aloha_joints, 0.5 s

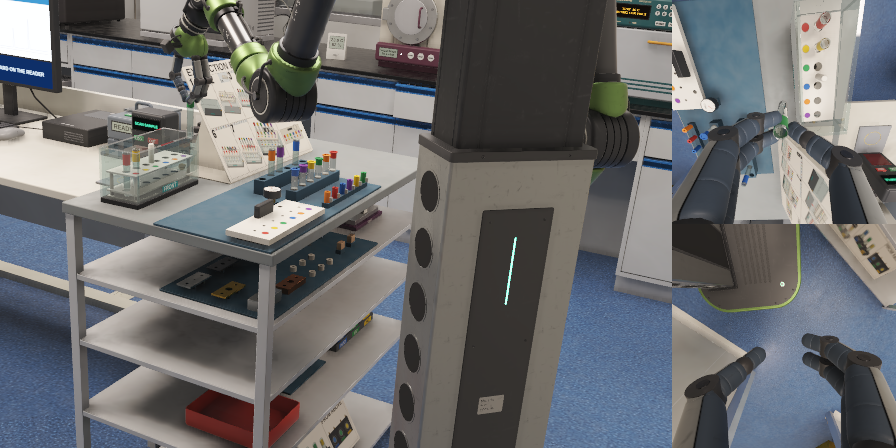R joints 1 -26 85 -1 -99 -1, 151 -223 713, 0 0 -100, 100 0 0, 39, tips 0 -29 145, 12 28 147, -12 28 147. L joints 14 21 102 -14 -85 -160, 600 379 1091, 0 -1 -100, 79 61 0, 6, tips 0 11 145, 12 -11 147, -12 -11 146. Torso joints 758. Base. Camera -1176 649 1435, 89 -32 -33, -31 -95 7
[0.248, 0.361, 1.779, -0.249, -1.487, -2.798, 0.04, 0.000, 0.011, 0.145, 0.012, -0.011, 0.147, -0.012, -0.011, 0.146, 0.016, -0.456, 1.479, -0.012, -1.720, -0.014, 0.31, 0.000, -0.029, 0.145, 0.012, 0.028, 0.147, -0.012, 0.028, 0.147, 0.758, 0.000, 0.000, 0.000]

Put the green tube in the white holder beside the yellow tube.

[0.417, 0.436, 1.573, -0.165, -1.327, -2.911, 0.00, 0.000, 0.006, 0.143, 0.012, -0.006, 0.145, -0.012, -0.007, 0.145, 0.017, -0.457, 1.479, -0.013, -1.720, -0.015, 0.31, 0.000, -0.029, 0.146, 0.012, 0.028, 0.147, -0.012, 0.028, 0.147, 0.758, 0.000, 0.000, 0.000]
